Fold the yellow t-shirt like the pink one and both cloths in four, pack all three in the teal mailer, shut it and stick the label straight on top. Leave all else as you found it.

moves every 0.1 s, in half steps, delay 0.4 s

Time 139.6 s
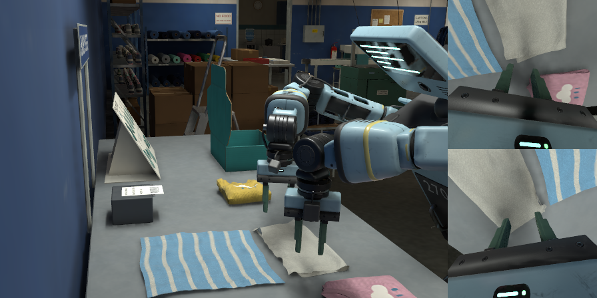C513 R534607541496600499400496507048e562540613 L546607483499600503598502481035e606540434

R530488494501528497500 L491492509498468501500
R534490492499526498500 L490494507500468500500
R534494492499526498500 L488496508499468498500
R534496492501526497500 L488498508497470499500
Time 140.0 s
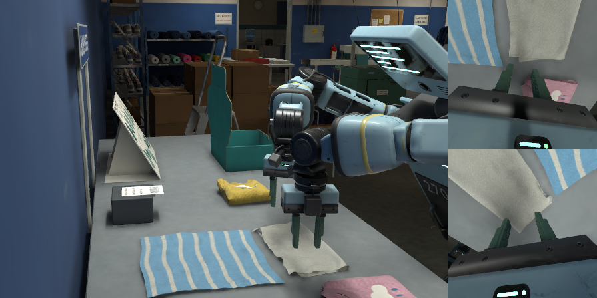C513 R539604540498600500404498529048e563535612 L545605484499600502600501506035e605538437

R531496491501522497500 L488498508498472501500e494490519
R528498493500518500500e498504501 L492498506500478500500e495490516
R521498497500514500500e495510504 L494500505500484500500
R511500499
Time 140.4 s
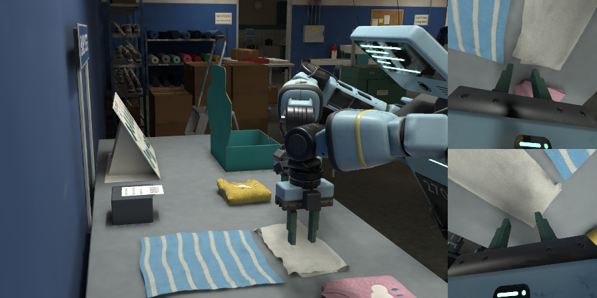C513 R546602538499600500412499548048e565532612 L542603486500600501595500530035e603537440

L498500501500498500500
hold
hold
hold
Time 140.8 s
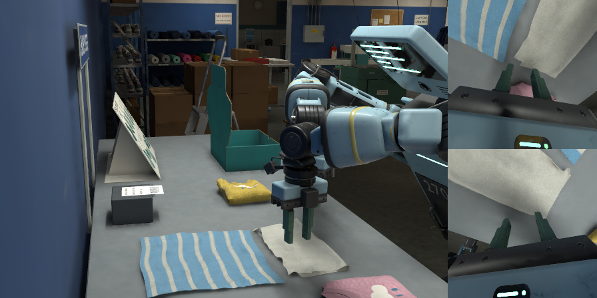C513 R552601537499600500420499560048e565532611 L541603487500600500589500546035e602535443

B503496500
B507489500
R496502502 B512482499
B516476499
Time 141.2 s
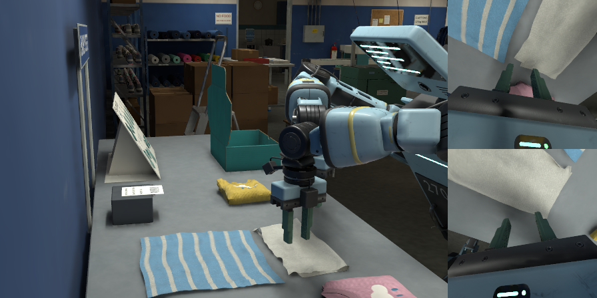C513 R553601537500600500420499560048e565532611 L540603488500600500588500547035e602535444

B520471499
B522468499
B522467499
B522468499
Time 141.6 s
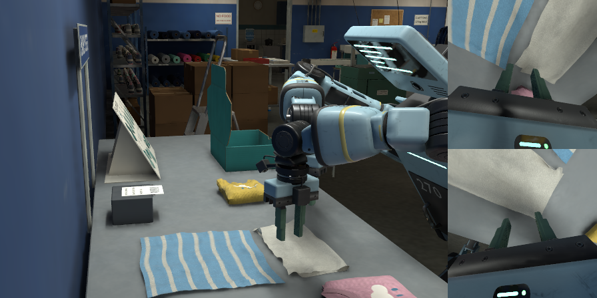C513 R548601541500600501420499560048e561532615 L536603492500600500588500547035e598535447

B520471499
B517475499
B513480499
B509487499
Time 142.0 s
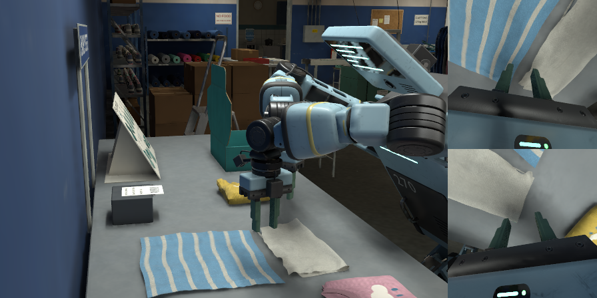C513 R535601553500600500420499561048e549532626 L523603504500600500589500547035e586535458

hold
hold
hold
hold
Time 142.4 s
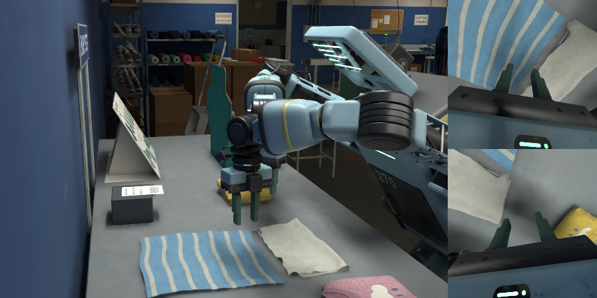C513 R526601562500600500421500561048e540532636 L513603513500600500589500546035e576535468

hold
hold
hold
R508500494500504500492 L506500499500494500505
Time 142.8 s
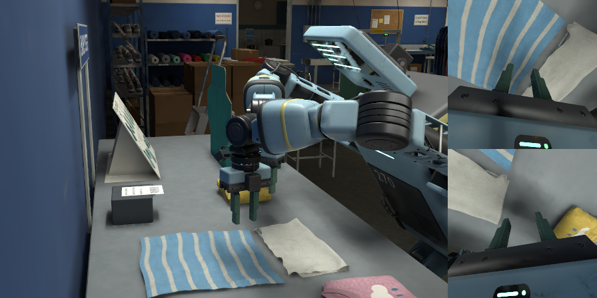C513 R526601562500600501421499561048e539532637 L513603513500600500589500546035e574535469

R514500488498506501500 L511500499499486498500
R522500480499510503500 L516500497499478498500
R526502476499512503500 L519502497499474498500
R530502470499514503500 L521504497501470497500e507500488
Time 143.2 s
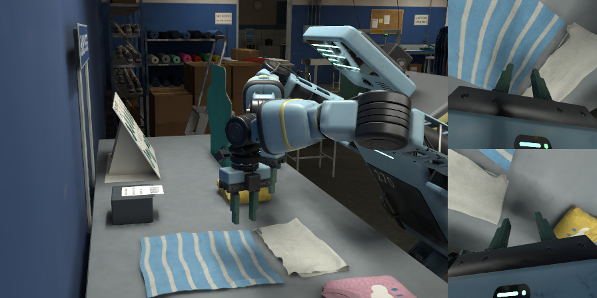C513 R526601562500600501421499561048e539532637 L513603513500600500588500547035e574535469

R532502469499516503500e500498473 L523504498501466497500e506510481
R533504468499518503500e496508473 L523506498501466497500
R532506466499518503500e497506470 L524506499498466496500
R531506467497516504500e503496465 L522506500498464496500
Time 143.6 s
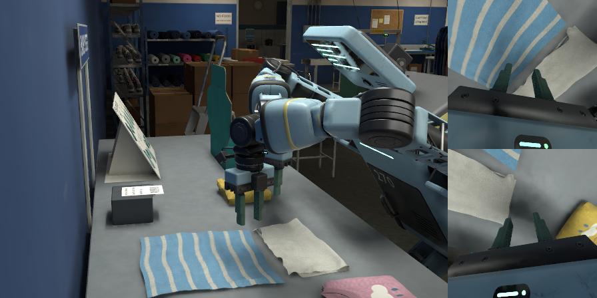C513 R531602558498600500426499567040e539531633 L517603513501600500579499561040e576534468

R531506467497516504500 L522508500501464497500e506506486
R530508465497518504500 L521508501501466497500e504518480
R529510464498518501500 L521508501500466496500
R527510464498518501500 L519508502498466496500
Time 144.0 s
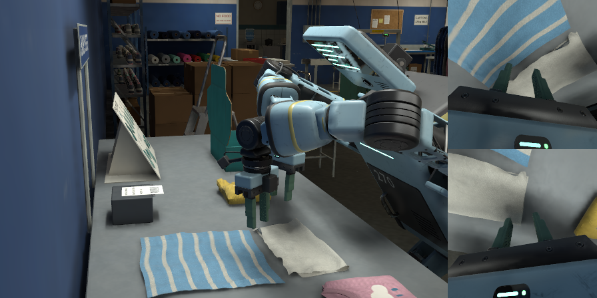C513 R538602550496600499435498576040e539531627 L522604512504600500561498580040e577534465

R527510464497518504500 L517508503499466498500
R526510463497516504500 L518510505499466498500
R526512463499516503500e505510460 L518512505498464496500
R524516464498514501500e499522462 L516516505498464496500e498508496
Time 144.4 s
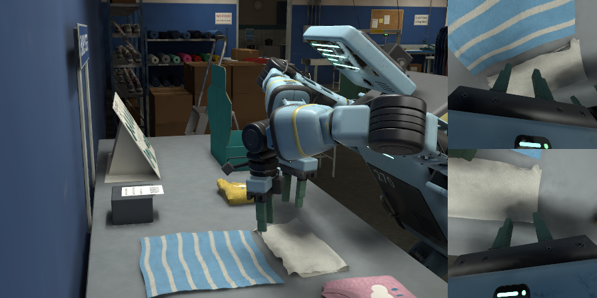C513 R544604543494600499446498584040e540529619 L526606513506600501537496593040e579536462

R523520464496512502500e500520464 L513518505498466496500e498518492
R521522465496512502500e506514462 L513518505498466496500e497514495
R521524465498512501500e509510460 L514518506498466496500
R518524469498510501500 L514518506498470496500
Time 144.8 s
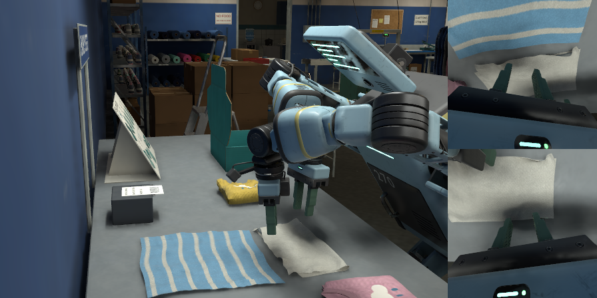C513 R550607535491600498457498590040e542530609 L530609514508600502511497599040e579535461

R515522472496508502500 L512518505498472496500
R510518480498508501500 L507516505499476498500
R508514485498506501500 L506512504499484498500
R505508491 L504506503499492498500
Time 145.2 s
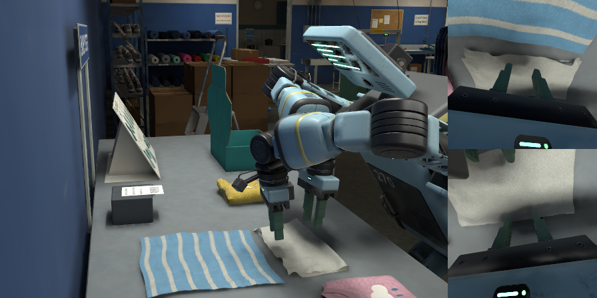C513 R554612527490599497466499594040e543533601 L533613515510599503486499599040e579537460

hold
hold
hold
hold
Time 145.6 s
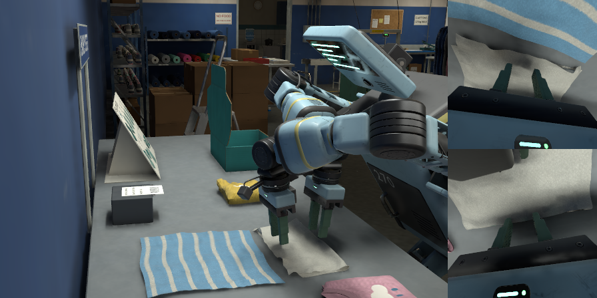C513 R557616523489599496470500596040e545535595 L535616516512599503471500596040e579538460

hold
L500498500
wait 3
R499504498 L499504498
R497514499 L499514498
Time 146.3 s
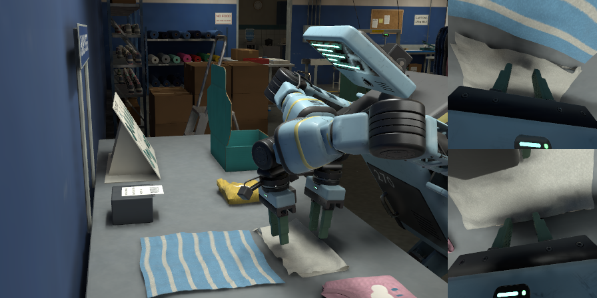C513 R557616523488599496470500595040e545535595 L535615516512599503471500596040e578538461

R496522500 L499522498500498500500
R495522498500498500500 L499524498
R495522498 L501524497501498502500
R495522498 L502524499
R497518499 L502520499500498500500
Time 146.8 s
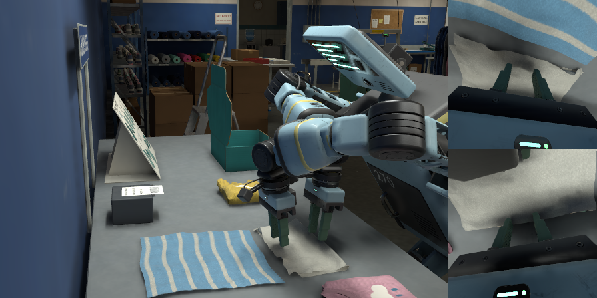C513 R556618522488599496470500595040e545536595 L535617516512599504470500595040e578538461

R499512498 L502516499
R499510498 L500514500
L499510498
R500508500
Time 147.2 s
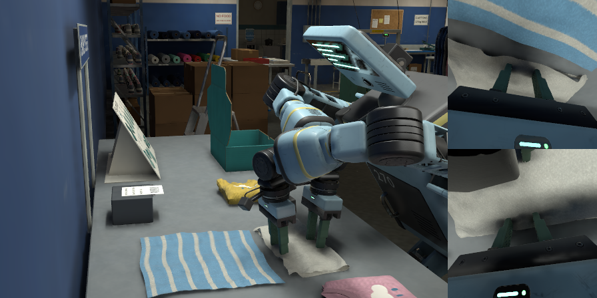C513 R555622522488599496469500595040e544539594 L535622515511599504469499595040e577541460

L499508498
hold
R500506500 L500506500
hold
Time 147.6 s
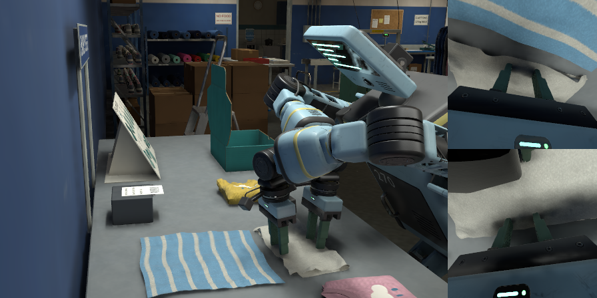C513 R555622522488599496469500595040e544540593 L535622515511599504468499595040e577541460

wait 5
R500508500500498500490 L499508498500500500490
hold
R500506500500500500496
L502506499499500498497
hold
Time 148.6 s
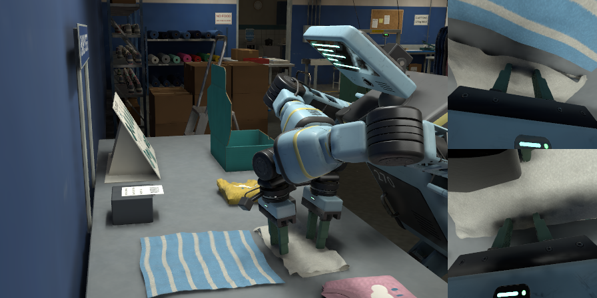C513 R555622522488599496469500595039e544540594 L535622516511599504468500595040e577541460

R500508500
hold
hold
R500508500499500498490 L501508497499500498490
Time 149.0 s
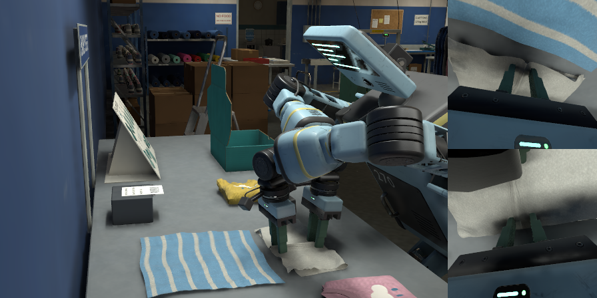C513 R555622522488599496469500595029e544540593 L535622516511599504468500595028e577541460

R500506500499500498490
R500506500500500500497 L501508497501500497497
hold
L501506497
hold
R501508497
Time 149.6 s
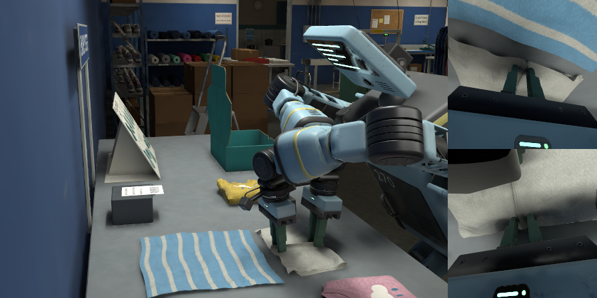C513 R555622522488599496469500595019e543540594 L535622516511599504468500595019e577541460

hold
hold
R500508500
hold
R500508500500500500491 L499508498500500500492
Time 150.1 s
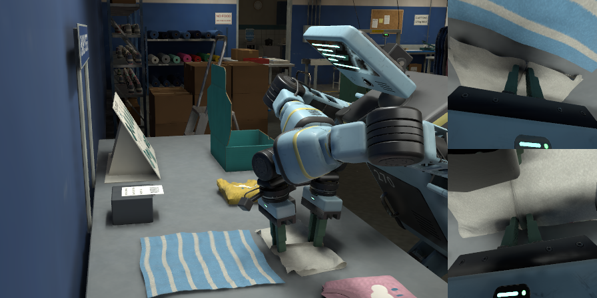C513 R555622522488599496469500595018e544540594 L535622515511599505468499595016e577541460

R500506500500500500491 L499508498500500500492
R502506499499500498495 L501508497500500500492
hold
R500508500 L502506499
hold
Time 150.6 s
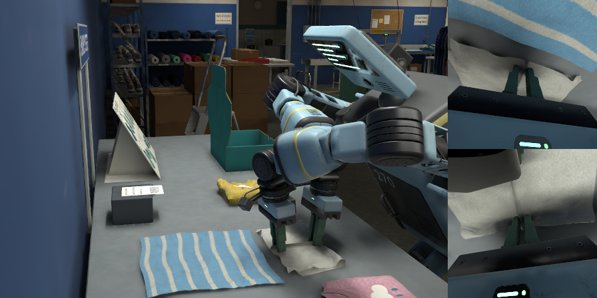C513 R555622522488599496469500595008e544540594 L535622515511599505468499595008e577541460

L499508498499502498500
L499508498499502498495
hold
R500506500 L501506497
hold
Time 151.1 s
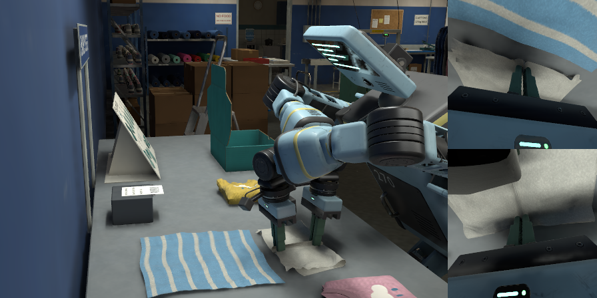C513 R555622522489599496469500595003e543540594 L535622515511599505468499595006e578541460

L501508497
R500508500
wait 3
R500506500
L501506497
hold
R500508500 L501508497
hold
hold
R500506500
hold
hold
R500508500 L501506497
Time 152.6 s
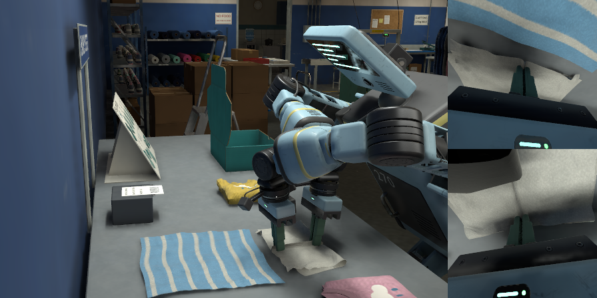C513 R555622522489599496469500595003e543540594 L535622516511599504469499595002e577541460

hold
L501508497
R500506500
hold
hold
R500508500
hold
L501506497
R500506500
L501508497
hold
R500508500
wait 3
R500506500
hold
L501506497
R500508500
hold
L501508497
R500506500
hold
hold
R500508500
hold
hold
R500506500
hold
hold
R500494500 L501494497
R500482500 L501482497
R500472500 L499474498
R503470501 L499472498
R502470499501498502500 L501470497
R501472497 L499470498499498498500
R502470499 L499472498
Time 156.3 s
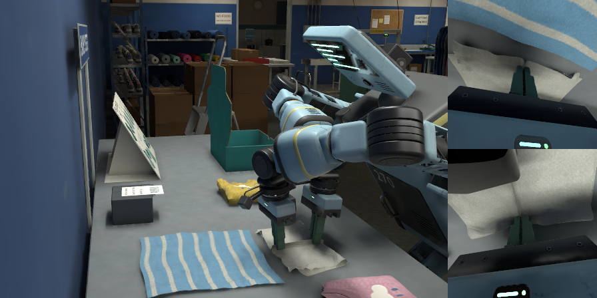C513 R555620522489599496469500595002e543539594 L535620515512599504469500595002e578540460

R502472499 L499476498
R500484500 L499484498
hold
hold
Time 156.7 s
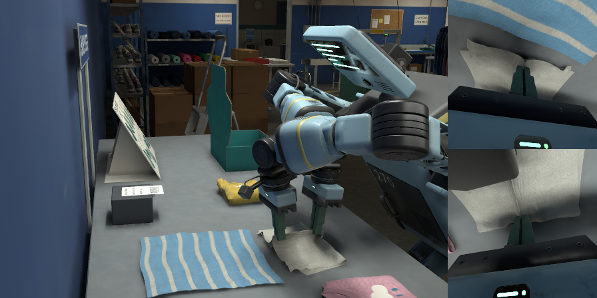C513 R555614522488599496468500595002e544536595 L535614515512599504468500595002e579538459

hold
R502500499
L500500500498500501540
L500500500498500501540
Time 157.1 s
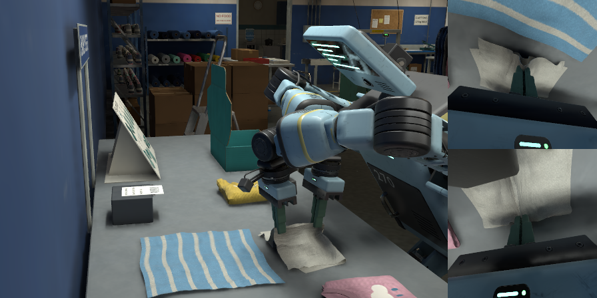C513 R555610522488599496468500595002e545535596 L535610514512599504468500595002e580536459

L500500500500500500540
L500500500500500500535
hold
hold
hold
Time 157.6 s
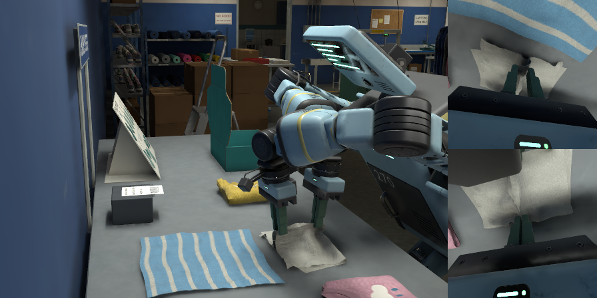C513 R555610522488599496468500595002e545535596 L535610514512599503468501595026e580536460

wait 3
L500502500
L500512500
L500522500
L502524499
L503524501
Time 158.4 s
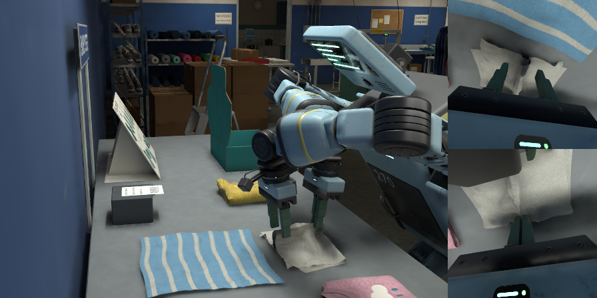C513 R555610522488599496468500595002e545535596 L535610514512599503468501595054e580536460

L503526501
L502526499
L502524499
L503524501
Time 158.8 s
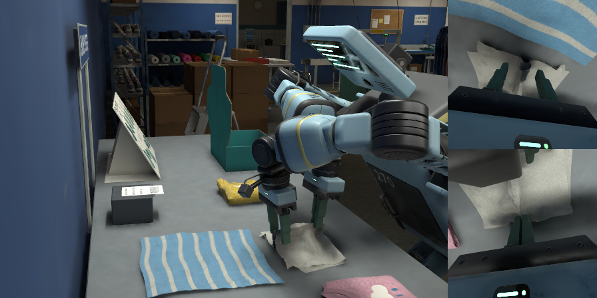C513 R555610522488599496468500595002e545535596 L535614514512599503468501595054e579538459

hold
L500504500
hold
hold
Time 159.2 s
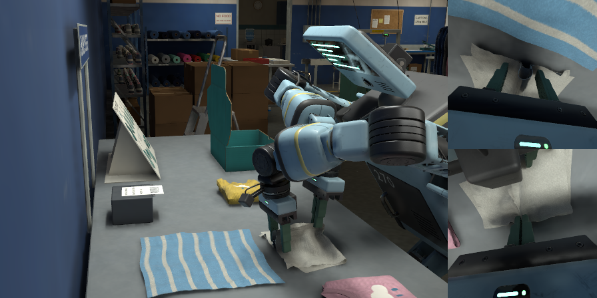C513 R555610522488599496468500595002e545535596 L535620514512599503468501595054e578540459

L498502505500500500460
L497506508500500500460
L499504507500500500460e495496509
L499502503500500500490
L500502500500500500490
L500502500500500500492
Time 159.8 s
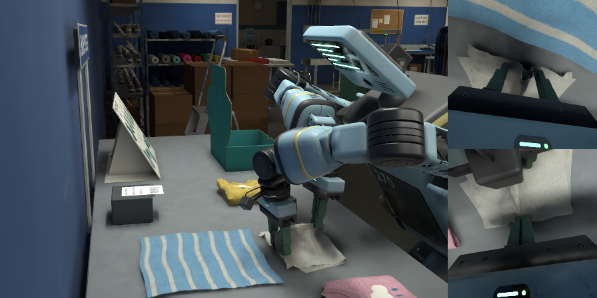C513 R555610522488599496468500595002e545535596 L535621515512599503468501595048e578541460

L500502500500500500491
L500500500500500500495
hold
hold
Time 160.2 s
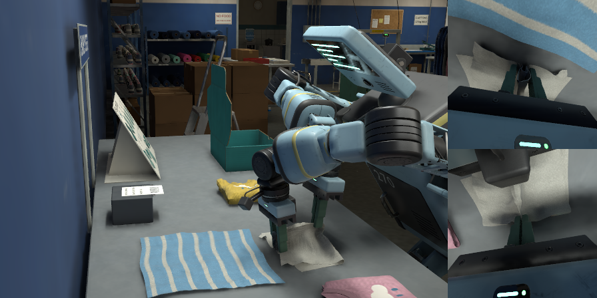C513 R556610522488599496468500595002e545535596 L535622516512599503468501595019e577541461

hold
L499484498
L498466496
L498456496
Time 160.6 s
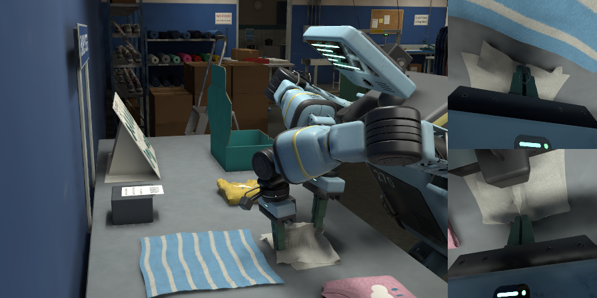C513 R555610522488599496468500595002e545535596 L535622516512599503468501595003e577541461

L498460496
L499476498
L500492500
hold
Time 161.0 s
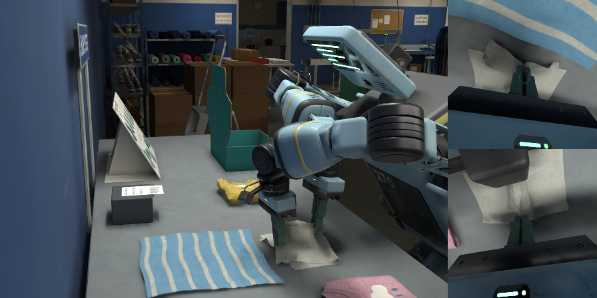C513 R555610522488599496468500595002e545535596 L535617515512599503468501595003e578539460

hold
hold
R500492500 L499492498
R499482498e505488502 L501484497
R501472497499500498500e506484504 L502474495
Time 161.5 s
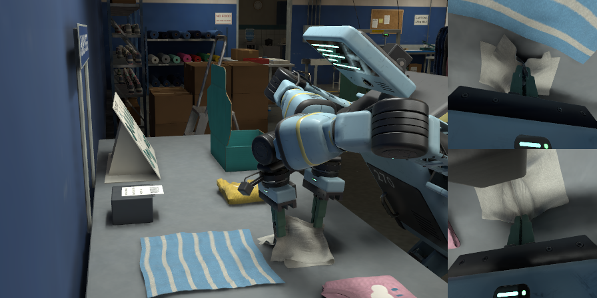C513 R555610522488599496468500595002e545535596 L535612515512599503468501595003e579537460

R501468497 L504468494500502500500
R498462496 L502464495
R500456496497500499500 L502462495497500499500e505500493
R500454496495500498500 L502458495496500497500
R500456496 L502460495496500497500
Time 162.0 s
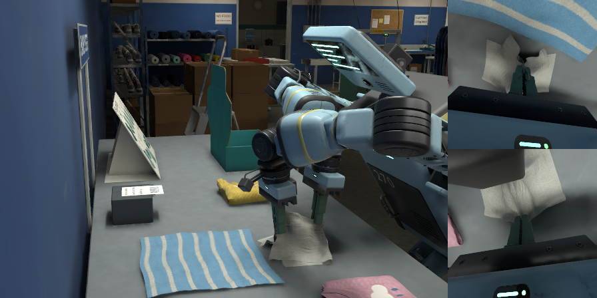C513 R556607521489599496468500595002e545533596 L535609514512599503468501595003e580536459

R500460496497500499500e499496507 L501462497
R502464495497500499500e494508505 L499466498497500499500
R501472497497500499500 L499472498497500499500
R499478498497500499500 L499480498497500499500e498502501
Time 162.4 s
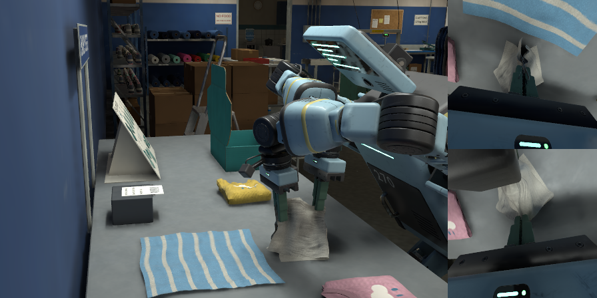C513 R556597520489599494468502595002e546530598 L536601513512599502469502595003e582534458

hold
L502498499
R500500500
L500500500
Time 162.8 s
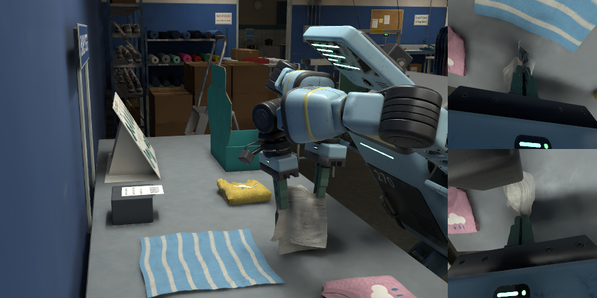C513 R556590519490599492468505595002e546530599 L536594513513599500469504595003e583531459

hold
hold
hold
hold
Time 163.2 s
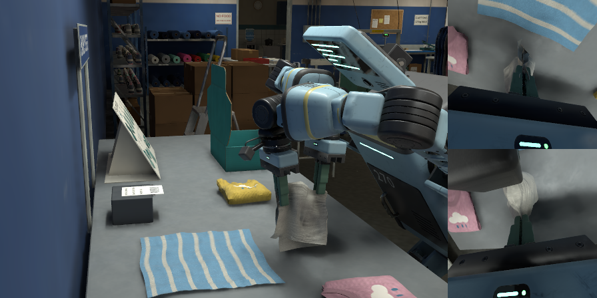C513 R556588519491599491468505595002e546529600 L536592512513599499469505595003e583532459

hold
hold
hold
hold
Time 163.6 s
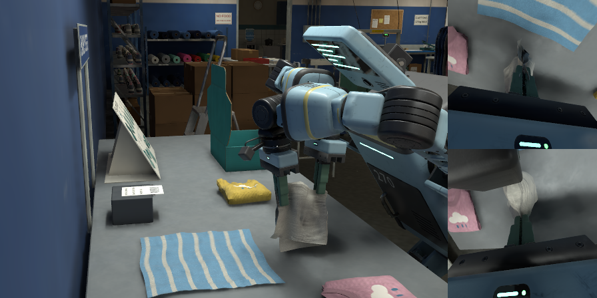C513 R556588519491599491468505595002e546529600 L536592512513599499469505595003e583532459

hold
hold
hold
R502500490497500499500 L503498492497502499500
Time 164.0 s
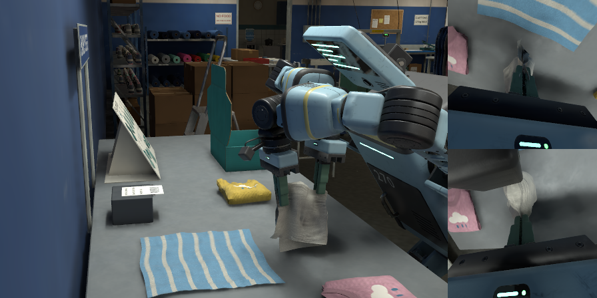C513 R556588519490599491468505595002e546529600 L536592512513599499469505595003e583532459

R506500479 L506498481495502498500
R512498470493498499500 L509498469493500499500
R515498462489498496500 L512498461492500497500
R516498456487498495500 L516496456487502495500
R517498454484498495500 L517496454484502495500
R518496455476496492500 L516496452479504493500
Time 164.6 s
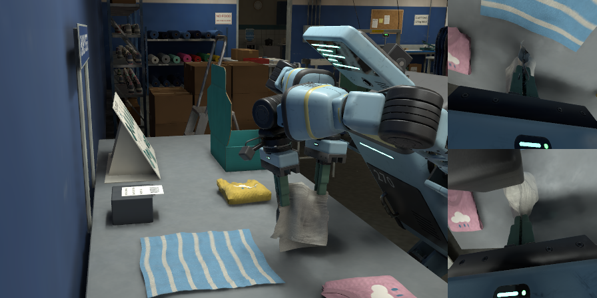C513 R556588517491599490468507595002e546530598 L536592510514599497470507595003e583532458

R514498464471496490500 L515498457473504491500
R504510494476498492500e478512533 L506506486474504493500
R497522521484498495500e475510545 L500518513479502494500
R493526535488498497500 L494524529485502496500
